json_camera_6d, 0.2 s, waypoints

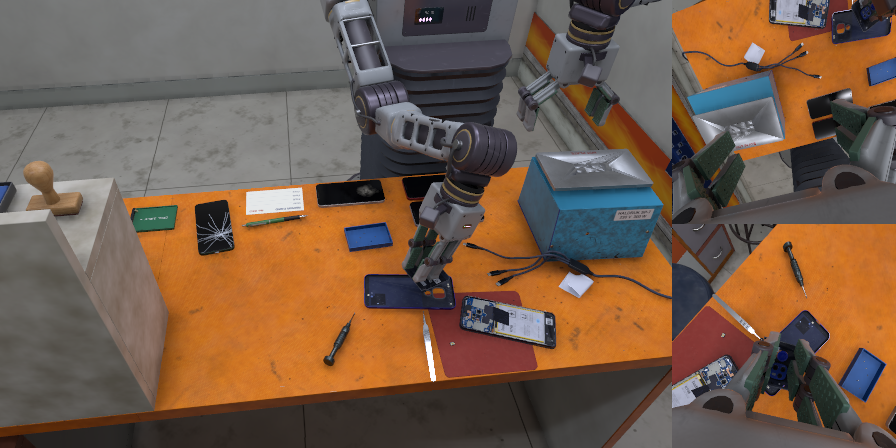R 151 71 894, -29 78 55, -47 -62 63, 22. L 388 -179 896, 1 71 71, -99 8 -7, 112. Camera 779, -1 -71 -71
{"right": {"position": [0.151, 0.071, 0.894], "rotation": [-0.832, 0.072, -0.550, -0.470, -0.616, 0.632], "gripper": 0.022}, "left": {"position": [0.388, -0.179, 0.896], "rotation": [0.108, 0.702, -0.704, -0.994, 0.084, -0.069], "gripper": 0.112}}

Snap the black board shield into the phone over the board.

{"right": {"position": [0.168, 0.077, 0.889], "rotation": [-0.607, 0.266, -0.749, -0.766, -0.445, 0.463], "gripper": 0.018}, "left": {"position": [0.388, -0.179, 0.896], "rotation": [0.108, 0.701, -0.705, -0.994, 0.085, -0.068], "gripper": 0.112}}
